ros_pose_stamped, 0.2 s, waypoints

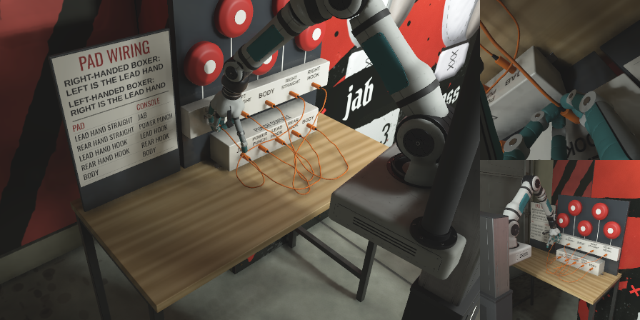R 691 35 178, 34 -4 -94, 93 -12 34, 91, tips 0 -119 127, 9 2 146, 14 15 151, -14 16 151, -10 2 146. Base. Camera -246 955 942, 56 -61 -56, -73 -68 1
pose: {position: {x: 0.6914, y: 0.0348, z: 0.1777}, orientation: {x: 0.739, y: 0.652, z: 0.115, w: 0.127}}
gripper: {position: 0.0909}
thumb: {thumb_x: 0.0000, thumb_y: -0.1187, thumb_z: 0.1270}
index: {index_x: 0.0091, index_y: 0.0023, index_z: 0.1458}
middle: {middle_x: 0.0135, middle_y: 0.0154, middle_z: 0.1510}
ring: {ring_x: -0.0138, ring_y: 0.0160, ring_z: 0.1514}
little: {little_x: -0.0098, little_y: 0.0025, little_z: 0.1459}
base: {forward: 0.0000, left: 0.0000, turn_left: 0.000}

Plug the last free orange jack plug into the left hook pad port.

pose: {position: {x: 0.6909, y: 0.0348, z: 0.1788}, orientation: {x: 0.739, y: 0.652, z: 0.116, w: 0.128}}
gripper: {position: 0.0762}
thumb: {thumb_x: 0.0000, thumb_y: -0.1187, thumb_z: 0.1269}
index: {index_x: -0.0030, index_y: 0.0081, index_z: 0.1374}
middle: {middle_x: 0.0060, middle_y: 0.0111, middle_z: 0.1479}
ring: {ring_x: -0.0059, ring_y: 0.0115, ring_z: 0.1482}
little: {little_x: 0.0009, little_y: 0.0081, little_z: 0.1386}
base: {forward: -0.0003, left: 0.0000, turn_left: 0.000}
